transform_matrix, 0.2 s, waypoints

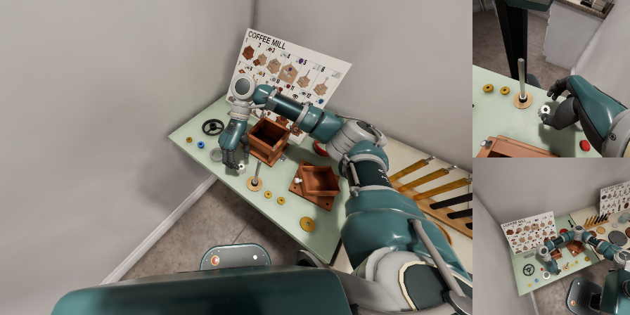R 402 -41 65, -26 -24 -93, -68 73 0, 39, tips 15 20 124, 23 74 125, 6 74 125, -10 40 66, -21 39 60. Base. Camera 124 -7 516, 54 -4 -84, -7 -100 0
matrix: -0.685 -0.681 -0.259 0.402 -0.636 0.732 -0.243 -0.041 0.356 -0.002 -0.935 0.065; gripper: 0.039; thumb: 0.015 0.020 0.124; index: 0.023 0.074 0.125; middle: 0.006 0.074 0.125; ring: -0.010 0.040 0.066; little: -0.021 0.039 0.060
base: 0.000 0.000 0.000

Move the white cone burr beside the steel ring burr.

matrix: -0.654 -0.717 -0.240 0.403 -0.670 0.697 -0.255 -0.039 0.350 -0.006 -0.937 0.050; thumb: 0.014 0.020 0.124; little: -0.022 0.039 0.059
